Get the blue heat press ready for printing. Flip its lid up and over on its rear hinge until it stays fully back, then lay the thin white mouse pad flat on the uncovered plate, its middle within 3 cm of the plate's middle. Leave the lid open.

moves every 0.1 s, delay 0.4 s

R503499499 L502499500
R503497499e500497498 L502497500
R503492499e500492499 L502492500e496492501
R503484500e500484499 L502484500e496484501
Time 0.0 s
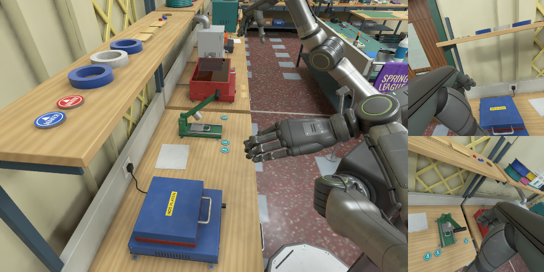C537 R553570525500600500436500577114t518487647i525624648m505625649r485625645l467623622e626577490 L549602374467586539594528519114t518513647i525376648m505376649r485375645l467377622e589588275

R503476500e501474496 L503475500e498477501
R503468500e505461489 L503468500e501472501
R503467499e504460488 L503467499e500471501
R503468499e504461489 L502468499e498471501
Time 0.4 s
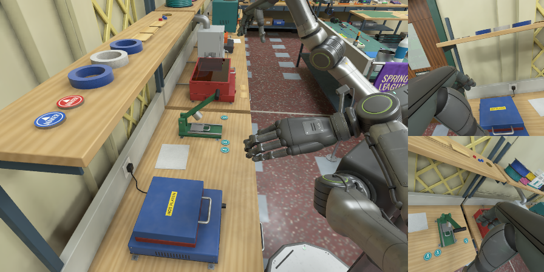C537 R553569525500600500436500577114t518487647i525624648m505625649r485625645l467623622e626576490 L549601374467586539594528519114t518513647i525376648m505376649r485375645l467377622e589587275

R502471499e501469495 L502471499e496473501
R501474500e499474499 L501472500e496473501
R502473500e499473499 L502472501e496473501
R502473500e499474500 L502472501e496473501
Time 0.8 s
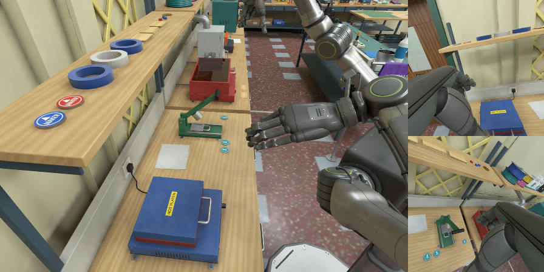C537 R553558525500600500436500577114t518487647i525624648m505625649r485625645l467623622e627565487 L549591374467586539594528519114t518513647i525376648m505376649r485375645l467377622e590579275

R503472499e499473500 L503472500e496473501
R504472499e499473500 L503472499e496473501
R503475499e497479504 L503475499e494474500
R503481500e494490512 L502481500e490477500
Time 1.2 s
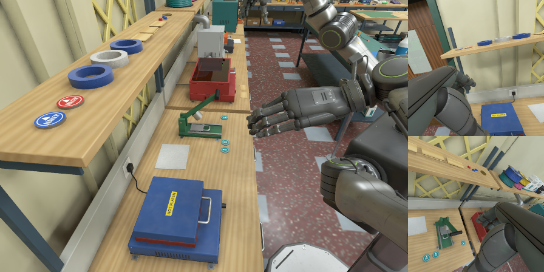C537 R552549525500600500436500577114t518487647i525624648m505625649r485625645l467623622e628555486 L549581374467586539594528519114t518513647i525376648m505376649r485375645l467377622e590569276

L502489500
L501495501
hold
hold
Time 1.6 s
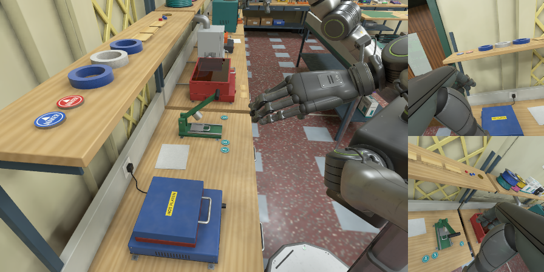C537 R553540525500600500436500577114t518487647i525624648m505625649r485625645l467623622e628546487 L549572373467586539594528519114t518513647i525376648m505376649r485375645l467377622e590560275

hold
R504498498
hold
hold
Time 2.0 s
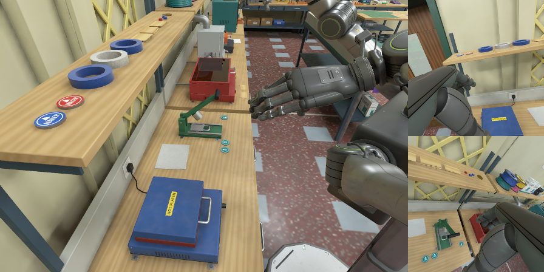C537 R552539525500600500436500577114t518487647i525624648m505625649r485625645l467623622e626546490 L549571374467586539594528519114t518513647i525376648m505376649r485375645l467377622e589557275

Li501500500r500510501l500502501
Li502500500m501500500r500544495l502524508
Li503500500m502500500r502573464l506561497
Lm503500500r503563440l509573465
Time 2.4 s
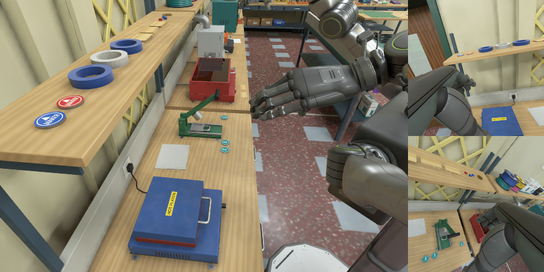C537 R553538525500600500436500577114t518487647i525624648m505625649r485625645l467623622e626546490 L549571373467586539594528519114t518513647i525376648m505376649r485375645l467377622e589557275

Lm502500500r502532446l506549443
Lr501506471l503517455
Lr501501493l500500478
Lr501500497
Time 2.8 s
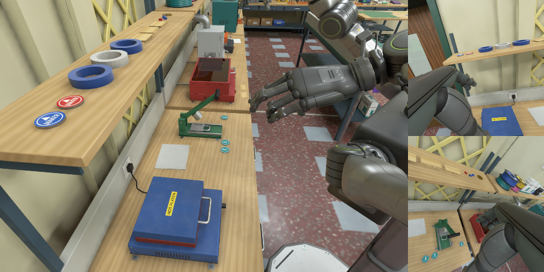C537 R552539525500600500436500577114t518487647i525624648m505625649r485625645l467623622e626546490 L549571374467586539594528519114t518513647i527376649m506376649r486437626l470422628e589557275

L501503502502497497500t500497501i500506501m500503500r500499495l500499496
L498511505505493491500t500493501i500509501m500507500
L494523510509485482500t500490501i500511500m500510500
L489535517513478473500t500489500i500511500m500511500r500500499
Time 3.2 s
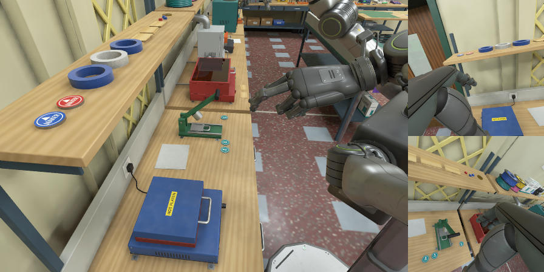C537 R553538525500600500436500577114t518487647i525624648m505625649r485625645l467623622e626546490 L549571374467586539594528519114t518513647i528376648m508376649r488453584l475454575e589557275

L485545521516471468500t500490500i500510500m500511500
L484551524517467465500t500490500i500511500m500511500
L485554524516464466500t500489500i500511500m500511500
L487556524515462466500t500489500i500511500m500511500
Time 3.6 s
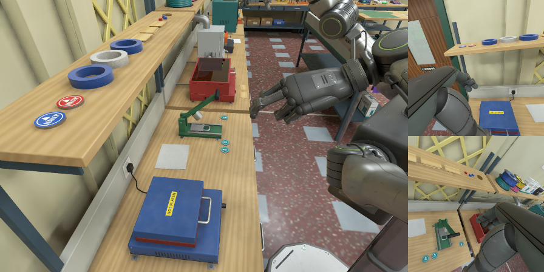C537 R553538525500600500436500577114t518487647i525624648m505625649r485625645l467623622e626546490 L548576376474587542594514530101t518504648i528387649m507384649r488452579l474453571e586554277

L489557524514461468500t500489500i500511500m500511500
L490558524514459469500t500490500i500505500m500511500
L490558524513458470500t500492500i500505500m500505500
L491559524513457471500t500498500i500502500m500504500
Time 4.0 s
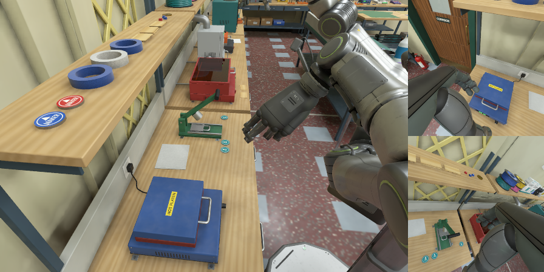C537 R552539525500600500436500577114t518487647i525624648m505625649r485625645l467623622e626546490 L542593385490584553573470561074t518491648i528401649m507398649r488452579l474453571e569548287

L492560524513457472500t500497500
L494560524512457473500i500502500m500503500r500500499
L495559524512457474500t500499500i500501500m500501500r500501500
L497557522512458475500t500499500r500501500
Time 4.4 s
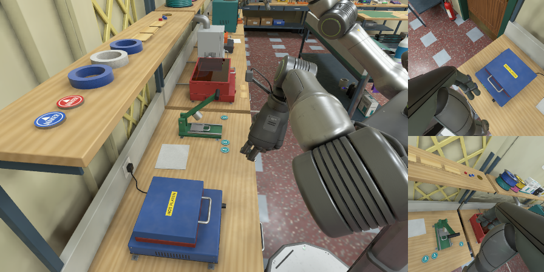C537 R553538525500600500436500577114t518487647i525624648m505625649r485625645l467623622e626546490 L538610392492578562530442576054t518481648i528408649m507409649r488452579l474453571e549551297

L499554521512459475500i500499500r500500501e468550503
L499553520512460475500r500499500e471554499
L498551518512461475500e481546496
L499546515512465478500e488538494
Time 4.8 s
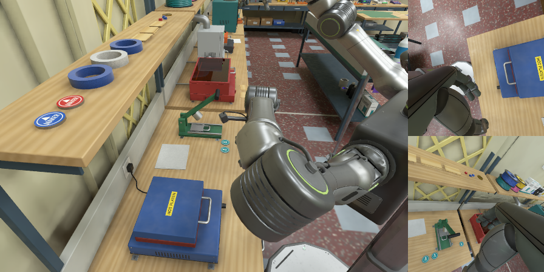C537 R552538525500600500436500577114t518487647i525624648m505625649r485625645l467623622e626546490 L534634402481571568465430563050t518479648i528411649m507411649r488452579l474453571e533562303

L499540512512468480500e494534492
L500535509511471481500e495535489
L500535502509473482500e499527489
L499537496507475482500e502522488
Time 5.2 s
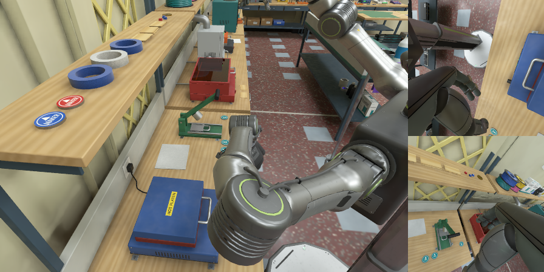C537 R552538525500600500436500577114t518487647i525624648m505625649r485625645l467623622e626546490 L532652409470568567424440526050t518478648i528410649m507411649r488452579l474453571e523579303

L498539491505476482500e504528483
L498537491506477482500e506543478
L496527499512475481500e509548475
L495516508520473480500e514557471
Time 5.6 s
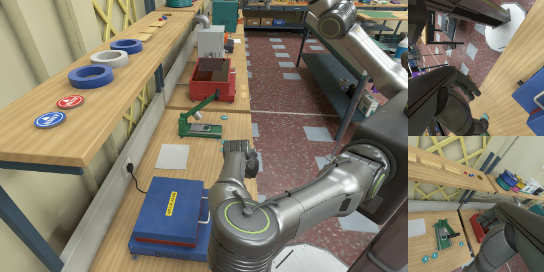C537 R552538525500600500436500577114t518487647i525624648m505625649r485625645l467623622e626546490 L531665412462568563410458490050t518478648i528410649m507411649r488452579l474453571e521589300

L495505514525472478500e519562470
L497499515528473477500e525572468
L496506503526472477500
L494522485522470476500
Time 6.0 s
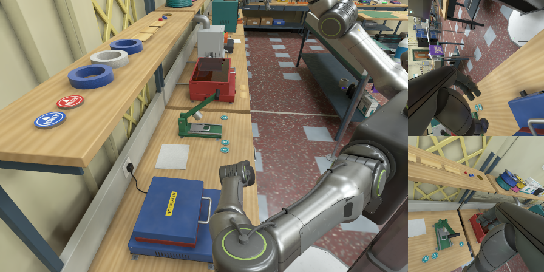C537 R552538525500600500436500577114t518487647i525624648m505625649r485625645l467623622e626546490 L530677410460570559410482461050t518478648i528410649m507411649r488452579l474453571e523600294

L492533470519469475500
L491531466519468475500
L491524468520468477500
L490518471522468478500
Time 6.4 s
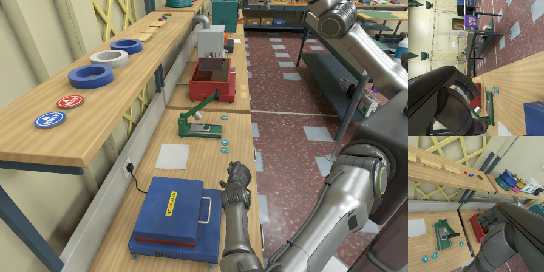C537 R552539525500600500436500577114t518487647i525624648m505625649r485625645l467623622e626546490 L527679414457561566428520434050t518478648i528410649m507411649r488452579l474453571e531620284

L490516471523468479500
L490514471525469479500
L491513470526470479500
L491513470527470479500
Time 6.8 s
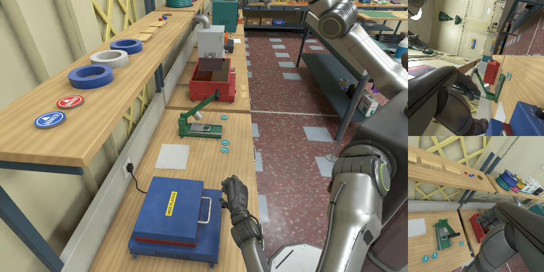C537 R552538524500600500436500577114t518487647i525624648m505625649r485625645l467623622e626546490 L524689403450559563466554423050t518478648i528410649m507411649r488452579l474453571e552642271

L492512471527472480500
L493511475524477484500
L495508481518483488500
L498505489
